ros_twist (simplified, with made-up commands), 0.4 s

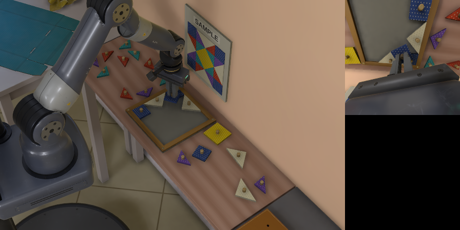R 525 134 64, 1 0 -100, -53 85 -1, 9. Base. Camera -40 -1082 1496, 28 59 -76, 90 -43 -1

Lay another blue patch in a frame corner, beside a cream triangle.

twist: {linear: {x: 0.036, y: -0.077, z: -0.002}, angular: {x: 0.01, y: 0.00, z: 0.70}}
gripper: {position: 0.000}
cmd_vel: {linear: {x: 0.000, y: 0.000}, angular: {z: 0.000}}
